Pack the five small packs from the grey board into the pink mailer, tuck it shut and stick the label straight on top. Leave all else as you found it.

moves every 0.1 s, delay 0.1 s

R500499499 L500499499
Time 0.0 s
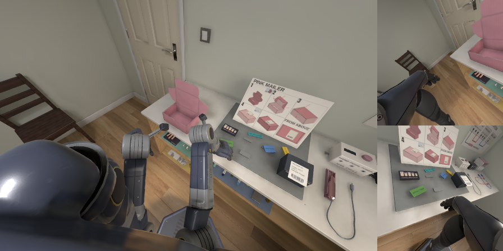C551 R534638324488599510599511511096t515488623i521606624m504606625r487607622l472604602e507614243 L452624327502599514563510423096t515512623i521394624m504394625r487393622l472396602e460633247 E522550

L495496504503499497500
L488491513507498492500
R501500499 L480486523511496487500
L473482530514495483500
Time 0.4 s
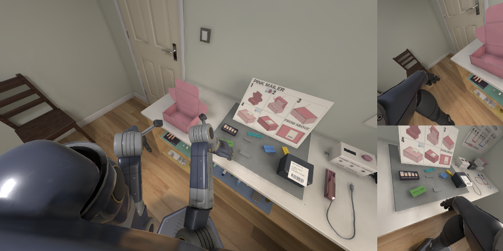C550 R534638324488599510599511511096t515488623i521606624m504606625r487607622l472604602e507614243 L449621332510597521565510425096t515512623i521394624m504394625r487393622l472396602e460634250 E522550

L469480533515494481500
L469479533516494481500
L470479533517494481500
L470479533517494481500
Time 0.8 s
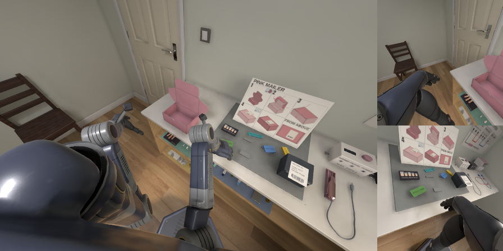C551 R534638324488599510599511511096t515488623i521606624m504606625r487607622l472604602e507614243 L436612348533584544574506433096t515512623i521394624m504394625r487393622l472396602e457635264 E522550

L474482529515494483500
L479486524512495486500
L487491515508497491500
L496496505
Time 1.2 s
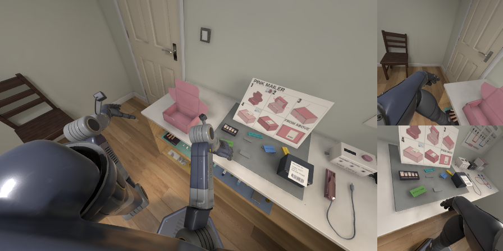C551 R534638324488599510599511511096t515488623i521606624m504606625r487607622l472604602e507614243 L425605361547563562580500439096t515512623i521394624m504394625r487393622l472396602e451634272 E522550

hold
hold
L501499499
hold
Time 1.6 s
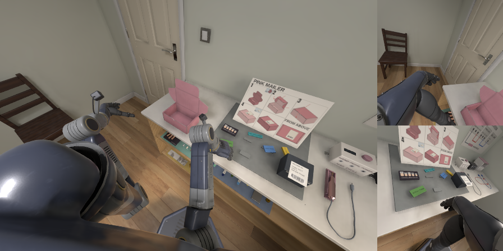C551 R534638324488599510599511511096t515488623i521606624m504606625r487607622l472604602e507614243 L425604362547562563580500440096t515512623i521394624m504394625r487393622l472396602e451634273 E522550

hold
R501499498500500501500
R504500498498499504500 L501499498
R507500499497498507500
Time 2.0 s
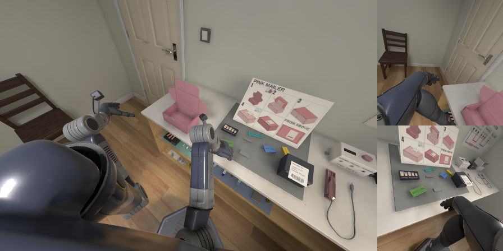C551 R534638324486599510599513511096t515488623i521606624m504606625r487607622l472604602e507614243 L425604362547562563580500440096t515512623i521394624m504394625r487393622l472396602e451634273 E522550

R509499499496497511500
R511498498496495514500
R513496499497493516500e497488518
R515493500499492519500e497485522
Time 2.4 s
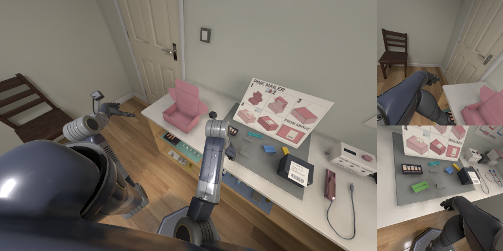C551 R538638324468595502594531516096t515488623i521606624m504606625r487607622l472604602e507611248 L425604362547562563580500440096t515512623i521394624m504394625r487393622l472396602e451634273 E522550

R517490501503490520500e500484525
R520486501507489520500e502484527
R522482501512488519500e504482529
R525478502516488517500e507481530
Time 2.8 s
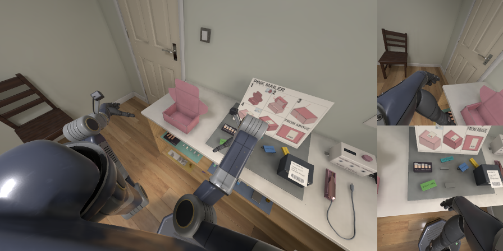C551 R544632325441581501576556532096t515488623i521606624m504606625r487607622l472604602e506604258 L425604362547562563580500440096t515512623i521394624m504394625r487393622l472396602e451634273 E522550

R528475501520489513500e510480530
R530474499524490509500e512480528
R532474497526492504500e514481526
R534474496526494500500e515481525
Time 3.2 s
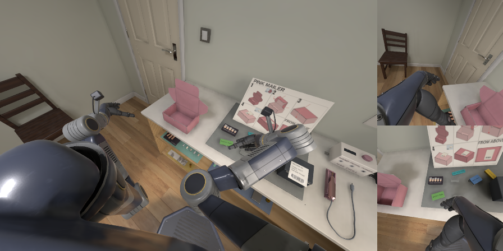C551 R554622326427567511560555558096t515488623i521606624m504606625r487607622l472604602e510596271 L425604362547562563580500440096t515512623i521394624m504394625r487393622l472396602e451634273 E522550

R533475494525496497500e516482523
R531477492523498494500e516483520
R528480491520500492500e514485517
R524483491517501492500e513487514
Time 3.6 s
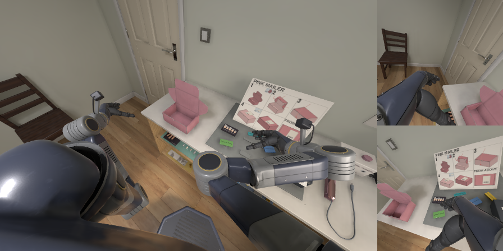C551 R569611325428562531557526578096t515488623i521606624m504606625r487607622l472604602e517588282 L425604362547562563580500440096t515512623i521394624m504394625r487393622l472396602e451634273 E522550

R520486492513501493500e512490511
R515490493509501494500e509491508
R509495495506501496500
R504498497
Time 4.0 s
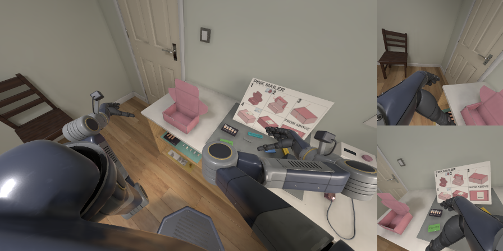C551 R578605322436562546560501580096t515488623i521606624m504606625r487607622l472604602e522583287 L425604362547562563580500440096t515512623i521394624m504394625r487393622l472396602e450634273 E522550

hold
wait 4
R501499498
hold
hold
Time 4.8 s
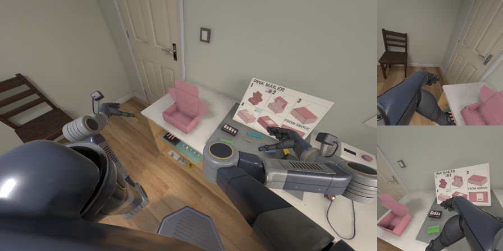C551 R579604322437562547560500580096t515488623i521606624m504606625r487607622l472604602e523583287 L425604362547562563580500440096t515512623i521394624m504394625r487393622l472396602e450634273 E522550

hold
Re500514495
Re502531488
Re505539483
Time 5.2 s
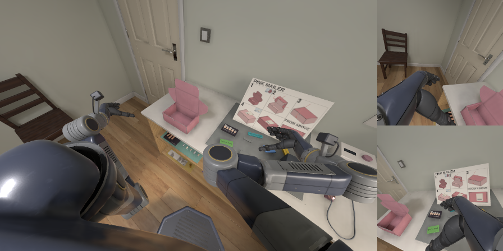C551 R579604322437562547560500580096t515488623i521606624m504606625r487607622l472604602e523585286 L425604362547562563580500440096t515512623i521394624m504394625r487393622l472396602e450634273 E522550

Re508540481
Re510539479
Re513537478
Re515535476
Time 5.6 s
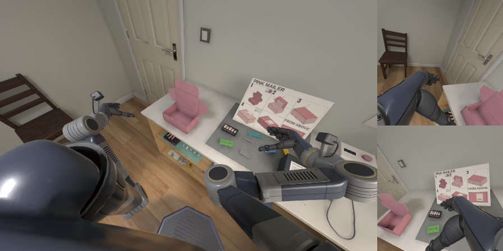C551 R579604322437562547560500580096t515488623i521606624m504606625r487607622l472604602e526602278 L425604362547562563580500440096t515512623i521394624m504394625r487393622l472396602e450634273 E522550

Re517533475
Re518530475
Re520527474
Re521524474
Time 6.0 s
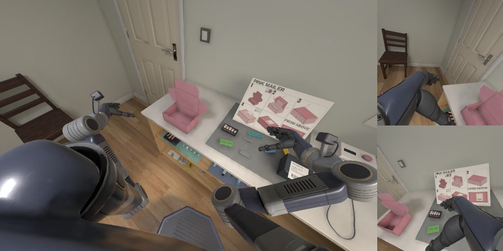C551 R579604322437562547560500580096t515488623i521606624m504606625r487607622l472604602e534617267 L425604362547562563580500440096t515512623i521394624m504394625r487393622l472396602e450634273 E522550

Re522521474
Re522519475
Re521515477
Re520512479
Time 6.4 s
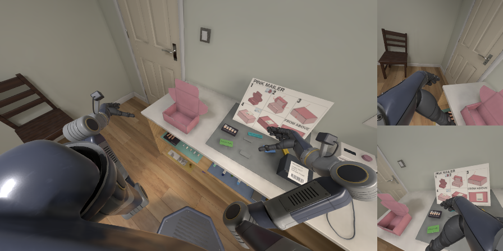C551 R579604322437562547560500580096t515488623i521606624m504606625r487607622l472604602e544626256 L425604362547562563580500440096t515512623i521394624m504394625r487393622l472396602e450634273 E522550

Re519510480
Re517508482
Re514506485
hold
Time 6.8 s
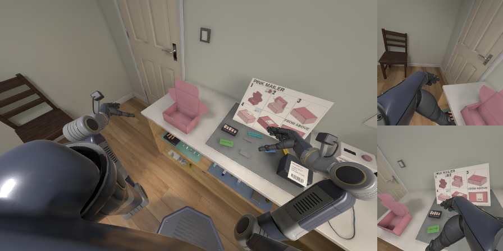C551 R579605322437562547560500580096t515488623i521606624m504606625r487607622l472604602e553631247 L425604362547562563580500440096t515512623i521394624m504394625r487393622l472396602e450634273 E522550

hold
hold
R500501498 L500501499
R500506498e501507499 L500505499e498507500
R500513499e501515500 L500512499e498514501
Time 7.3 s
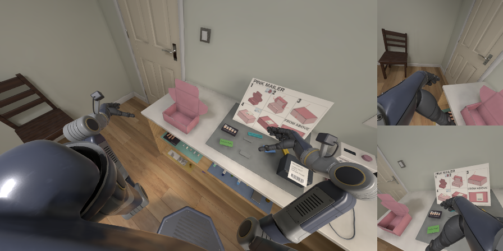C551 R579605322437562547560500580096t515488623i521606624m504606625r487607622l472604602e554632245 L425604362547562563580500440096t515512623i521394624m504394625r487393622l472396602e451634273 E522550

R500519499e500520499 L500519499e500519500
R500524499e499521495 L500524499e503521496
R500524499e499521495 L500524499e503521496
R500520499e500520499 L500520498e501520499
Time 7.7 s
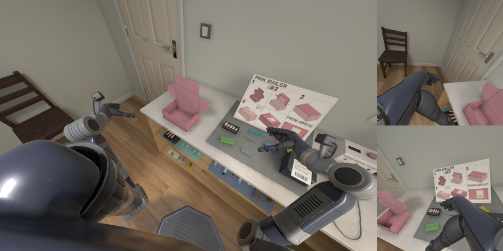C551 R579606322437562547560500580096t515488623i521606624m504606625r487607622l472604602e554632244 L425606362547562563580500440096t515512623i521394624m504394625r487393622l472396602e451634272 E522550

R500518499e500519501 L500518498e499520501
R501519499e500520501 L500518499e499520501
R500519499e500520501 L500519499e499520501
R500519499e500520501 L500519499e499520501
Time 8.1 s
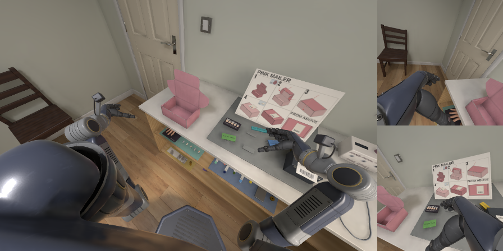C551 R579606322437562547560500580096t515488623i521606624m504606625r487607622l472604602e554632243 L425606362547562563580500440096t515512623i521394624m504394625r487393622l472396602e451634271 E522550

R500518499e500520501 L500518499e499520501
R500515498e500519504 L500515499e497519504
R500508498e501513507 L500508499e496514505
Re501505504 L500502499e498506503
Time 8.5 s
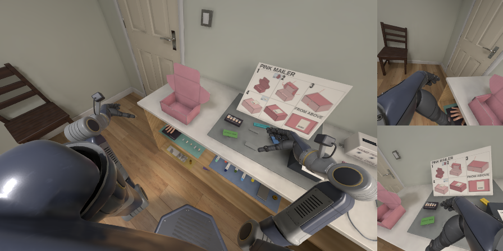C551 R579606322437562547560500580096t515488623i521606624m504606625r487607622l472604602e555633244 L425606362547562563580500440096t515512623i521394624m504394625r487393622l472396602e451635272 E522550

hold
hold
hold
hold
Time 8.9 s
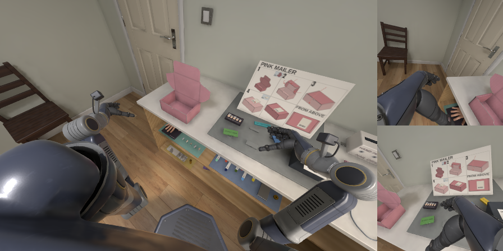C551 R579604322437562547560500580096t515488623i521606624m504606625r487607622l472604602e555632245 L425604362547562563580500440096t515512623i521394624m504394625r487393622l472396602e450634273 E522550

B502503497
B508511490
B516521480
R498501503 B525531471
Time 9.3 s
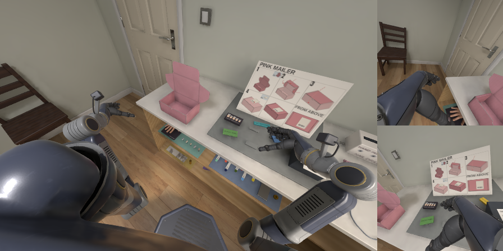C550 R579604322437562547560500580096t515488623i521606624m504606625r487607622l472604602e554632247 L424604362547562563580500440096t515512623i521394624m504394625r487393622l472396602e449634275 E522550

B531539463
B535544458
B537546456
B536545457
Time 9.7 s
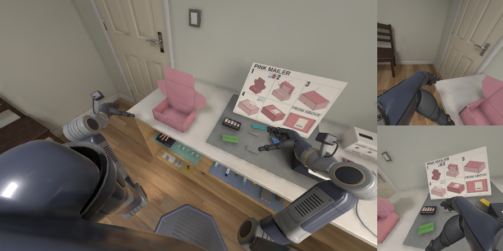C550 R579604322437562547560500580096t515488623i521606624m504606625r487607622l472604602e555632245 L425604362547562563580500440096t515512623i521394624m504394625r487393622l472396602e450634273 E522550

B533541460
B528535467
B521526475
B512516485
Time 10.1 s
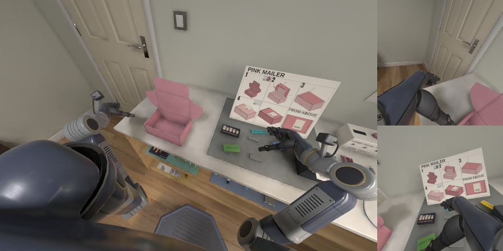C551 R579604321437562547560500580096t515488623i521606624m504606625r487607622l472604602e556632244 L425605362547562563580500440096t515512623i521394624m504394625r487393622l472396602e451634272 E522550

hold
hold
hold
hold
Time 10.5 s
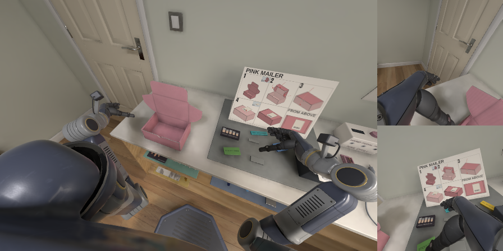C551 R579604321437562547560500580096t515488623i521606624m504606625r487607622l472604602e555632244 L425604361547562563580500440096t515512623i521394624m504394625r487393622l472396602e451634272 E522550

hold
hold
hold
hold
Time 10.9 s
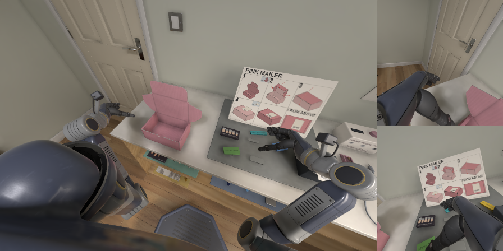C551 R579605322437562547560500580096t515488623i521606624m504606625r487607622l472604602e555632245 L425604362547562563580500440096t515512623i521394624m504394625r487393622l472396602e450634273 E522550

hold
hold
hold
Ri499500500m500490500r500497501
Ri497500500m500466493r500476499l501488505
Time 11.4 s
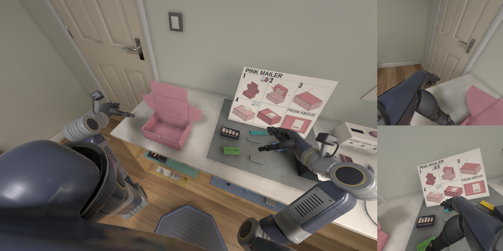C551 R579604322437562547560500580096t515488623i521606624m504606625r487607622l472604602e555632245 L425604362547562563580500440096t515512623i521394624m504394625r487393622l472396602e450634273 E522550

Ri495500500m501445471r501442481l504457504
Ri495500500m502452457r502441455l507438480
Rm502475462r503464450l505451456
Rm501493481r501490469l502480458
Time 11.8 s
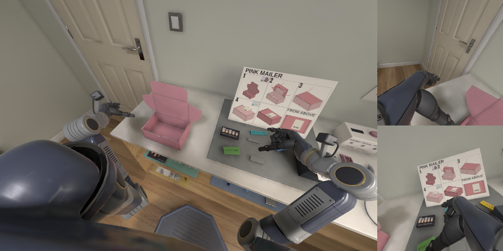C551 R579604322437562547560500580075t515488623i516605624m505551598r488549601l476559604e555632245 L425604362547562563580500440096t515512623i521394624m504394625r487393622l472396602e450634273 E522550

Rm500498493r501499490l501498479
Rm500499495r500500495l501500493
Rm500500496r500501495l501501496
Rr500500498l500500498
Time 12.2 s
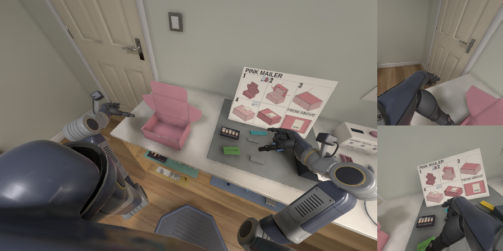C551 R579604322437562547560500580072t515488623i515605624m506543576r490540568l479538562e555632245 L425604362547562563580500440096t515512623i521394624m504394625r487393622l472396602e450634273 E522550

Rr500500499l500501499
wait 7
R496503510499497498500t500503501i500492502
R491507522497494495500t500511502i500490502
R488511532496492492500t500511501i500491501
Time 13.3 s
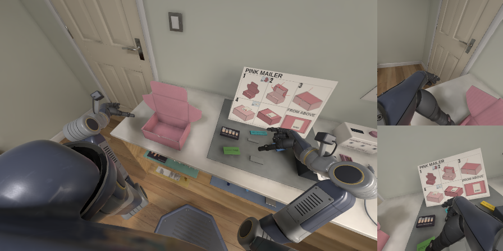C550 R579605322437562547560500580072t515488623i515605624m506544574r490540567l479539560e555631246 L425604362547562563580500440096t515512623i521394624m504394625r487393622l472396602e450634273 E522550

R486513539496490491500t500505500i500495500
R484513541496490491500t500503500i500497500
R484514540496490491500t500504501i500495501r500500499
R485520537496491491500t500518501i501482501m500500497r500500498l500500498
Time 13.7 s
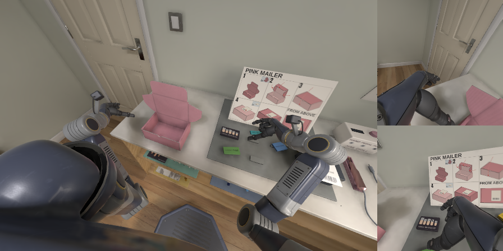C551 R573610337439572534548499588056t515498624i515594625m506544574r490540567l479539560e556627256 L425604362547562563580500440096t515512623i521394624m504394625r487393622l472396602e450634273 E522550

R488525531496492492500t500504500i500496500m500500499r500500499l500500499
R493527518t501516499i501484499m500500498r500501498l500500498
R498526505500499498500t500492499i500511499m500500502r500500501l500500501
R500516498i499511499r500500501
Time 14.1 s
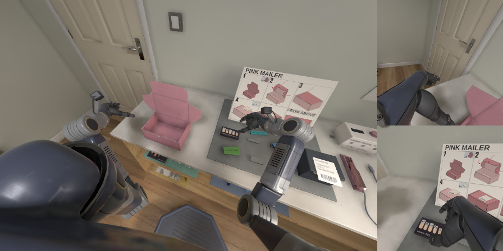C551 R567622352445581520535500594038t516510625i516582626m506544573r490540565l479539559e556625261 L425604362547562563580500440096t515512623i521394624m504394625r487393622l472396602e450634272 E522550

Ri499513499
R501500499
hold
hold
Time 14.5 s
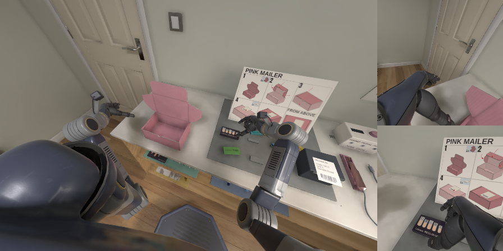C551 R567626353445581521535500594051t515502625i515592625m506544575r490540566l478539560e556626259 L425604362547562563580500440096t515512623i521394624m504394625r487393622l472396602e450634273 E522550

hold
R493505501
R487513504
R484519506
